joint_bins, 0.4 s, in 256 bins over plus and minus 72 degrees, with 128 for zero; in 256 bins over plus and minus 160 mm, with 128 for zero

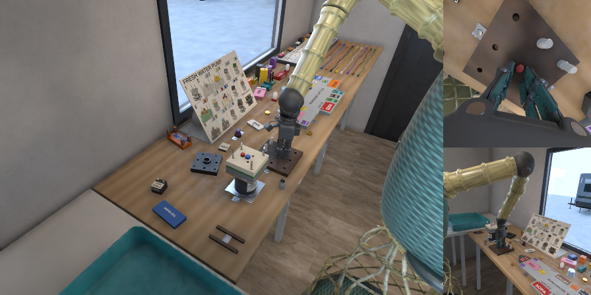R joints 116 27 32 125 -95 -41 59, 551 -134 39, -1 0 -100, 49 -87 0, 23. Torso joints 713. Base. Camera 193 676 744, 50 -60 -63, -77 -64 0

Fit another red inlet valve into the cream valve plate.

128 128 128 128 128 128 127 19 128 128 128 128
